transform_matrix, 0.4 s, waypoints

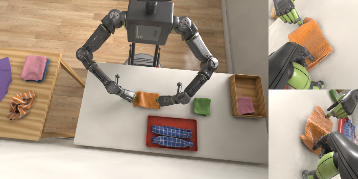R 491 -82 16, 20 2 -98, -4 100 1, 37, tips 16 11 125, 15 82 125, 6 44 74, -10 41 66, -21 39 59. L 486 168 19, 1 0 -100, -4 100 0, 37, tips 15 -11 124, 16 -81 125, 6 -44 74, -10 -40 66, -22 -39 60. Base. Camera 750 -16 1125, -29 -3 -96, -11 99 0
right matrix: -0.979 -0.043 0.200 0.491 -0.039 0.999 0.022 -0.082 -0.201 0.014 -0.979 0.016; gripper: 0.037; thumb: 0.016 0.011 0.125; index: 0.015 0.082 0.125; middle: 0.006 0.044 0.074; ring: -0.010 0.041 0.066; little: -0.021 0.039 0.059
left matrix: -0.999 -0.042 0.009 0.486 -0.042 0.999 0.004 0.168 -0.009 0.004 -1.000 0.019; gripper: 0.037; thumb: 0.015 -0.011 0.124; index: 0.016 -0.081 0.125; middle: 0.006 -0.044 0.074; ring: -0.010 -0.040 0.066; little: -0.022 -0.039 0.060
base: 0.000 0.000 0.000

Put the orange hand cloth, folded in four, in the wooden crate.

right matrix: -0.979 -0.043 0.200 0.491 -0.040 0.999 0.018 -0.085 -0.201 0.010 -0.980 0.014; gripper: 0.036; thumb: 0.016 0.010 0.124; index: 0.015 0.081 0.125; ring: -0.010 0.041 0.065; little: -0.022 0.039 0.060
left matrix: -0.999 -0.043 0.007 0.486 -0.042 0.999 0.012 0.189 -0.008 0.012 -1.000 0.017; gripper: 0.036; thumb: 0.015 -0.010 0.125; index: 0.016 -0.079 0.126; ring: -0.010 -0.040 0.065; little: -0.021 -0.039 0.060
